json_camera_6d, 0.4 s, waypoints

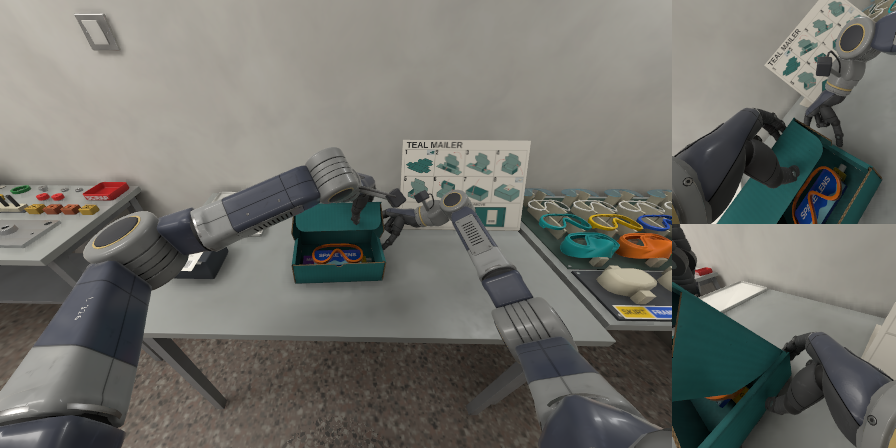R 128 39 732, -62 74 26, -38 -58 72, 70, tips 15 4 125, 24 89 126, 7 89 125, -10 40 66, -22 39 59. L 63 -34 591, 5 59 81, -41 75 -52, 50, tips 15 -15 125, 24 -83 125, 6 -78 125, -10 -40 66, -22 -39 59. Base. Head -2 38. Camera 539, 0 -78 -62
{"right": {"position": [0.128, 0.039, 0.732], "rotation": [-0.687, -0.348, -0.638, -0.380, -0.577, 0.723], "gripper": 0.070, "thumb": [0.015, 0.004, 0.125], "index": [0.024, 0.089, 0.126], "middle": [0.007, 0.089, 0.125], "ring": [-0.010, 0.040, 0.066], "little": [-0.022, 0.039, 0.059]}, "left": {"position": [0.063, -0.034, 0.591], "rotation": [0.912, 0.305, -0.276, -0.408, 0.752, -0.518], "gripper": 0.050, "thumb": [0.015, -0.015, 0.125], "index": [0.024, -0.083, 0.125], "middle": [0.006, -0.078, 0.125], "ring": [-0.010, -0.040, 0.066], "little": [-0.022, -0.039, 0.059]}, "base": [0.000, 0.000, 0.000], "head": [-0.039, 0.672]}

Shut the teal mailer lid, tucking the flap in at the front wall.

{"right": {"position": [0.129, 0.039, 0.732], "rotation": [-0.686, -0.348, -0.638, -0.380, -0.577, 0.723], "gripper": 0.070, "thumb": [0.015, 0.005, 0.125], "index": [0.024, 0.089, 0.126], "middle": [0.007, 0.089, 0.125], "ring": [-0.010, 0.040, 0.066], "little": [-0.021, 0.039, 0.060]}, "left": {"position": [0.065, 0.003, 0.591], "rotation": [0.925, 0.311, -0.216, -0.366, 0.882, -0.297], "gripper": 0.035, "thumb": [0.016, -0.027, 0.123], "index": [0.023, -0.076, 0.125], "middle": [0.006, -0.073, 0.125], "ring": [-0.010, -0.040, 0.064], "little": [-0.021, -0.039, 0.057]}, "base": [0.000, 0.000, 0.000], "head": [-0.039, 0.672]}
